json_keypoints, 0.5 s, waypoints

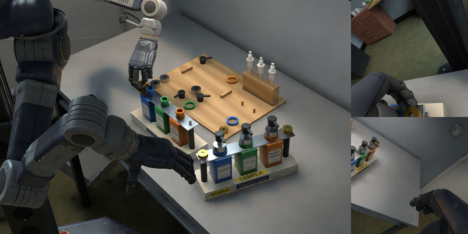R 270 -521 384, 0 0 -100, 98 20 0, 96, tips 15 -12 123, 21 106 124, 4 106 125, -13 107 122, -28 104 102. L 309 167 145, 0 0 -100, 57 82 0, 23, tips 15 -28 124, 24 -65 125, 6 -66 125, -9 -40 66, -21 -39 59. Base. Camera 213 -1287 1160, 10 77 -63, 98 -19 -7
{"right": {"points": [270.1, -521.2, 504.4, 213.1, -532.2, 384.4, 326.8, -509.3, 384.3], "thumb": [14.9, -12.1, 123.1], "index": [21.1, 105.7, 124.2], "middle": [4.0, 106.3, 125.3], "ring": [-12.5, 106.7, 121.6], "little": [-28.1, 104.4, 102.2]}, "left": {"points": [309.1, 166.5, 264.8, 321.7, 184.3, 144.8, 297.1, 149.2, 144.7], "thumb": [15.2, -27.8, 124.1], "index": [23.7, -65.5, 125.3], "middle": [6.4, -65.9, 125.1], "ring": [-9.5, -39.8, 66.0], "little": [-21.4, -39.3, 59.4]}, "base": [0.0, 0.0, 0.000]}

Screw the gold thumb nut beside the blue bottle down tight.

{"right": {"points": [270.9, -521.7, 504.0, 213.8, -532.7, 384.1, 327.6, -509.8, 384.0], "thumb": [14.9, -12.0, 123.1]}, "left": {"points": [310.3, 166.9, 264.1, 323.4, 166.9, 144.1, 297.2, 166.7, 144.1], "thumb": [15.7, -35.3, 122.3], "index": [23.3, -62.0, 124.3], "middle": [6.3, -62.0, 123.6], "ring": [-9.4, -39.8, 62.1], "little": [-20.4, -39.8, 55.6]}, "base": [-0.1, 0.0, 0.000]}
